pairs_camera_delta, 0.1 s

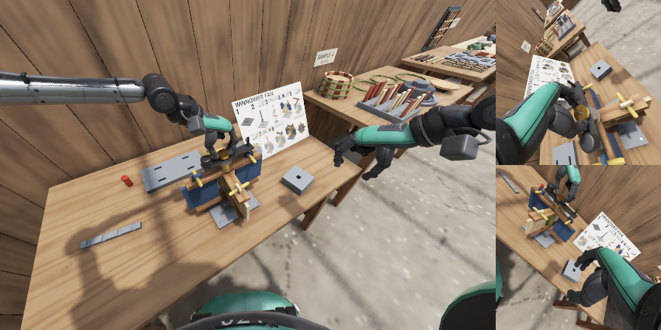R 259 7 407, -1 69 73, -69 -53 49, 50, tips 15 14 124, 24 79 125, 6 79 125, -10 40 66, -22 39 59. L -73 -37 485, -1 69 72, -79 44 -43, 27, tips 15 -25 124, 24 -68 125, 6 -67 125, -10 -42 56, -22 -42 51. Base. Head -3 41. Camera 592, 1 -69 -73

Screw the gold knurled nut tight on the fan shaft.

R: position x=+0 y=+0 z=+0 grip=-1 index index_x=+0 index_y=+0 index_z=+0 middle middle_x=+0 middle_y=+0 middle_z=+0 ring ring_x=+0 ring_y=+0 ring_z=+0 little little_x=+0 little_y=+0 little_z=+0 | L: position x=+1 y=+0 z=+0 rotation rx=+0.0 ry=+14.7 rz=+15.6 grip=-15 thumb thumb_x=+0 thumb_y=-21 thumb_z=-6 index index_x=-1 index_y=+9 index_z=-2 middle middle_x=+0 middle_y=+11 middle_z=-4 ring ring_x=+0 ring_y=+0 ring_z=+0 little little_x=+1 little_y=+1 little_z=+0 | base forward=+0 left=+0 turn_left=+0.0
